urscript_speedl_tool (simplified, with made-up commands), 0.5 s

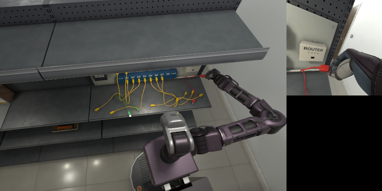R 431 776 603, -27 88 38, 45 -24 86, 6, tips 12 28 105, 17 48 106, 3 45 105, -10 42 101, -23 43 92. Base. Camera 2001, -1 87 50, 100 1 0

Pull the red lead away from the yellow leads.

speedl(in_tool([-0.034, -0.008, 0.159, 0.43, 0.08, 0.41]), a=5)
rq_move(253)
set_thumb([0.000, 0.000, 0.000])
set_index([0.000, 0.000, 0.000])
set_middle([0.000, 0.000, 0.000])
set_ring([0.000, 0.000, 0.000])
set_little([0.000, 0.000, 0.000])
set_base([0.000, 0.000, 0.000])
